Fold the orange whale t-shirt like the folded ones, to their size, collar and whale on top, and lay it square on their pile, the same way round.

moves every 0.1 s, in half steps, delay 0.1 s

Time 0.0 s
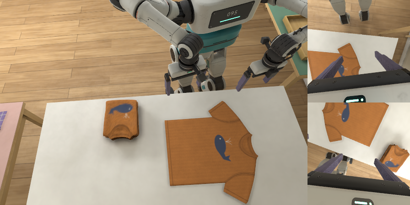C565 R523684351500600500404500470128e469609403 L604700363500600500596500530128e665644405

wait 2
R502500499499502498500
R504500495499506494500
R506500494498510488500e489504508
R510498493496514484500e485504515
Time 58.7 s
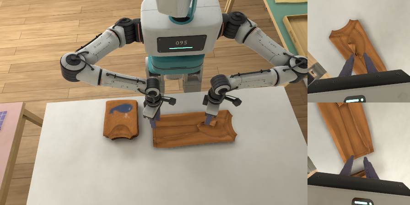C565 R491732330501598479451482414039e420640352 L552727328501599487457489410039e626661355

R502500524511532494500e500498500 L452494458512534498500e450490466
R499500523509532495500e498496501 L448494458511536499500
R501498522509532495503e500498500 L446496459508536498500
R501498520507532496500 L445498461506536499500
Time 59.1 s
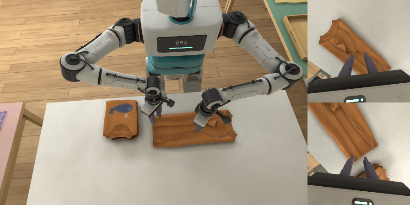C565 R491731335500599486431490428039e420640352 L541726318501600496435497424042e613659347

R502500517507532496500 L445498466507534501500
R501500515506530494500 L446498472505532502500
R501500511504530495500 L447498481503530501500
R501502506505528497500 L446500488503530501500
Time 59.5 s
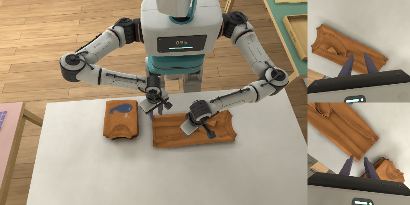C565 R491731338501599489417494444042e420640352 L531725313500600500420500440042e600660342

R502502504504528498500 L445504491503530501500
R500504504504528498500 L441508491503530501500
R500506504504528498500e504498498 L439510492501532502500
R502508504504530498500 L437512493501532502500
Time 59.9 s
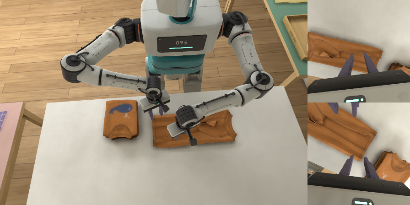C565 R492733339500600493406497466042e421641351 L516727311500600503407501464042e586661340

R502508504503530496500 L437516493501530502500
R502510504503526496500 L440518494501528502500
R501512502502524499500 L443518495501526502500
R501514502502522499500 L450520495501524502500
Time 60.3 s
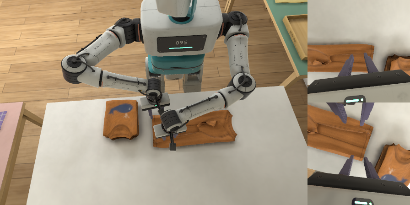C565 R492735340500600494401499484042e421642351 L504730310500600505402501482042e571663341

R501514502502518499500 L457520496499520503500
R500512500502512499500 L466520496499512503500e463502507
R500512500500506500500 L476520497498508501500
R500514500500504500500 L483520498
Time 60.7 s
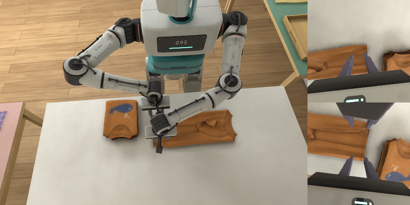C565 R492737340500600495400500493042e422644350 L497735309500600505400500494042e562665343

R501514502 L488522499
R500516500 L491522500
R500518500 L492524502
R500518500 L496526500
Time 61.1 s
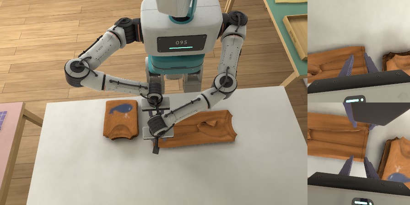C565 R492741340500600495400500494042e422646349 L494740309500600505400500494042e560668343

R500516500 L498526501
R500510500 L498516501
R500504500
hold
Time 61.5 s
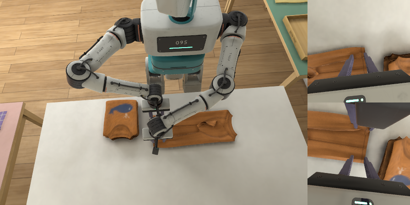C565 R492743340500600495400500494042e423647348 L494744310500600505400500494042e559670344

hold
L510484501502500499497
L522468502503500501495
L532466501
L540474503
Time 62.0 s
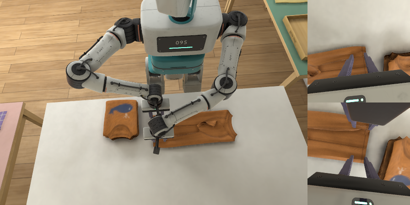C565 R492743340500600495400500494042e423647348 L497739310499600505400499494037e565667342

L550482505499500498495
L561488508499500498489e568488491
Re503492501 L576490511499500498500e584488496
L589492513497500499495e598494500
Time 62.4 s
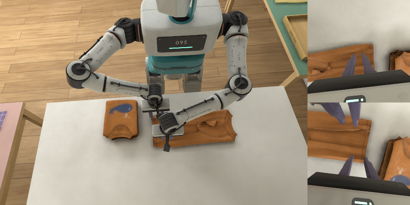C565 R492743340500600495400500494042e423647349 L509735311500600504400500494026e580665340

L596494514497500499500e601496507
L597494516497500499500e603492515
L595496517e592494519
L593498516499500498500e586496524
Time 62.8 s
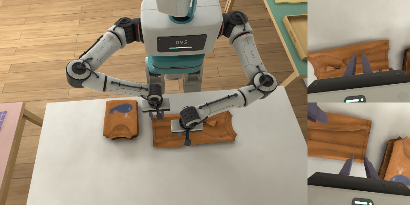C565 R492744340500600495400500494042e423646349 L530734315499600500400499494021e603664343

L590504515e579498528
L588510516502500499497
L584516516
L578520515
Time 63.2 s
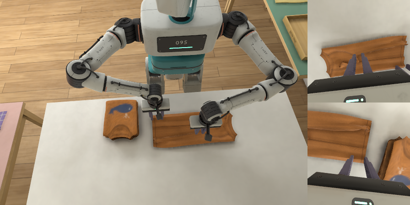C565 R492743340500600495400500494042e423646348 L550735318499600500400499494021e620664351

L564522513
L547524511
L529524507
L516524505
